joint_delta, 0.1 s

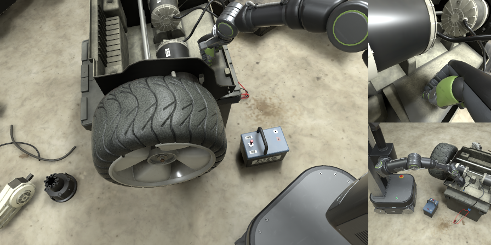R joints 115 7 17 59 -28 -35 32, 643 -97 382, -21 17 -96, 96 -18 -24, 0, tips 17 44 112, 20 57 111, 7 50 67, -12 46 61, -26 44 56. Torso joints 268. Camera 172 295 1119, 42 -23 -88, -63 -77 -10

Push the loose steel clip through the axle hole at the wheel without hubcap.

R470516539453488461381501t500504498i500499500m500500497r500500498l501500498
